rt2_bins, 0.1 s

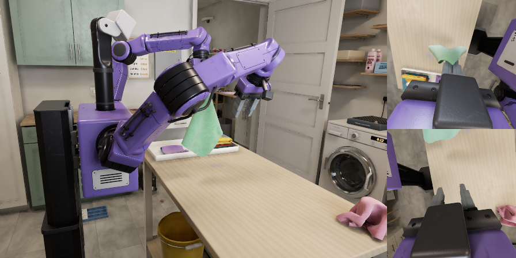R 470 -210 1201, -2 50 -87, 100 4 0, 40. L 446 62 1249, 1 -23 -97, -100 -3 0, 5. Base. Camera -8 -959 1357, 37 90 -24, 93 -37 2

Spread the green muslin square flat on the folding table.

0 127 126 117 143 128 128 154 127 128 128 134 129 128 255 128 128 128
